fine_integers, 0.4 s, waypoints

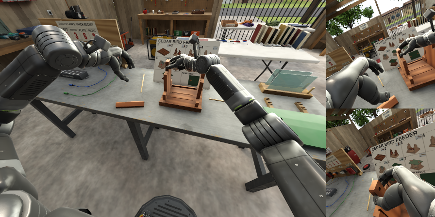R 698 159 214, 3 90 -44, 100 -2 2, 31, tips 15 24 124, 24 70 125, 6 70 125, -10 43 56, -22 42 51. L 498 281 262, 36 -26 -90, -93 -9 -34, 54, tips 15 -12 124, 24 -81 125, 6 -81 126, -10 -40 66, -22 -39 59. Base. Head 16 40. Camera 125 26 480, 67 21 -71, 27 -96 -3
69761,15877,21360,-15505,-15382,-9896,3139,1510,2364,12414,2396,7034,12540,621,6973,12487,-1012,4258,5559,-2197,4184,5076,49783,28119,26194,-21719,20703,-6871,5352,1544,-1233,12430,2410,-8058,12521,599,-8113,12558,-969,-4021,6581,-2162,-3909,5937,0,0,0,2726,6948

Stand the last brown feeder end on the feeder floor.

69703,15893,20677,-15408,-15400,-9941,1658,1620,3627,12122,2347,6548,12449,603,6208,12222,-1031,4282,5534,-2127,4103,5148,49787,28109,26197,-21720,20702,-6877,5359,1549,-1233,12431,2408,-8074,12523,594,-8185,12553,-975,-4034,6549,-2141,-3943,5923,24,-12,2,2726,6948
